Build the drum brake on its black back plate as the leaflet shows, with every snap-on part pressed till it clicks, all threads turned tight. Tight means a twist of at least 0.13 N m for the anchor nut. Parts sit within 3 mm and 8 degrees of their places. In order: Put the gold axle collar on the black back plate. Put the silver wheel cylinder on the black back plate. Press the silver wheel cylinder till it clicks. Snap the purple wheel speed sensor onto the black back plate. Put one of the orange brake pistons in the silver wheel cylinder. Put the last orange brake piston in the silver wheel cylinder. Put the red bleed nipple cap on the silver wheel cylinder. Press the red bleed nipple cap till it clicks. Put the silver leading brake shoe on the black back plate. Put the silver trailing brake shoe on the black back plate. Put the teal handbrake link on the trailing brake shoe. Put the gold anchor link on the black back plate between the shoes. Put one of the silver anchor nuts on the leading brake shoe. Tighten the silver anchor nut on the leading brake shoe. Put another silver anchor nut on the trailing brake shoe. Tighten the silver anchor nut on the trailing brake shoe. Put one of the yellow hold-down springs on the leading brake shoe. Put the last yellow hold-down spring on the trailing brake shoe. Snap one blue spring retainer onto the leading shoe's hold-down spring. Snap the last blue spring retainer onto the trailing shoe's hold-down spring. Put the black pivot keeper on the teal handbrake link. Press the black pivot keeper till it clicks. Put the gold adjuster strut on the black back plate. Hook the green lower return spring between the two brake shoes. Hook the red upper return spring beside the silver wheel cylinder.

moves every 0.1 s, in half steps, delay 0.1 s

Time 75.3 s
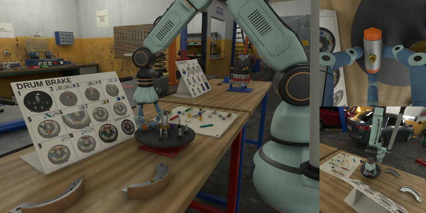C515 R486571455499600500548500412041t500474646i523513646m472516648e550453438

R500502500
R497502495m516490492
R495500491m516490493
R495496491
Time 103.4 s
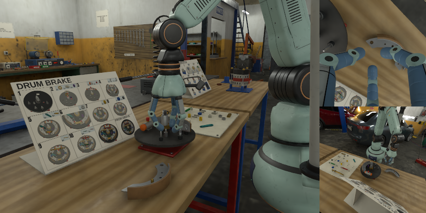C515 R507555400500600500479500402030t500477647i520512646m480511646e572439419

R489508444500416500500
R490512443498416499500
R489518447498420499500
R492520457500432500500
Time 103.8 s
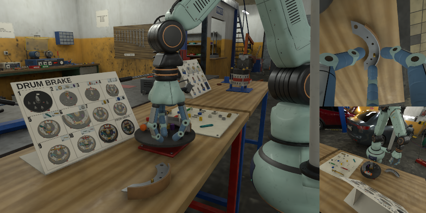C515 R505558387501600500541500409030t500477647i520512646m480511646e566442414

R494522464499446502500
R496524471499454502500
R496532476500462500500
R496546476500466500500
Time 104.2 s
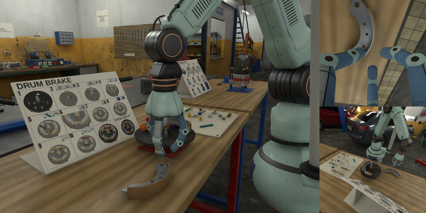C515 R504564381500600501571501430030t500477647i520512646m480511646e561444410

R497552482498474499500
R499550492498486499500
R501536498499496502500
R502516501
